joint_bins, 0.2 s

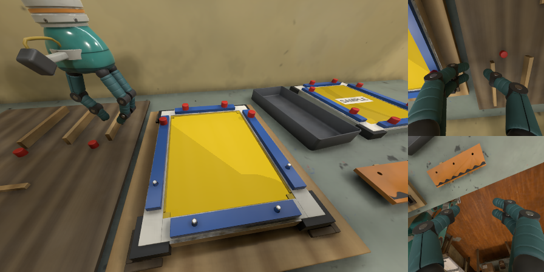R joints 87 108 -82 120 -76 79 -61, 334 -428 204, 0 0 -100, 1 -100 0, 60, tips 0 -39 145, 12 38 146, -12 38 146. L joints 64 71 -60 117 82 -84 -23, 396 257 89, 1 0 -100, -13 99 -1, 26, tips 0 22 146, 12 -20 147, -12 -21 147. Torso joints 483. Base. Head 12 41. Camera 191 17 246, 74 15 -66, 20 -98 0

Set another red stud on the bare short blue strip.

128 128 128 128 128 128 128 121 128 128 128 128 128 128 128 128 128 112 152 130 134 130 143 82 50 128 128 128 128 128 128 128 128 128 128 128 128 128 128 128
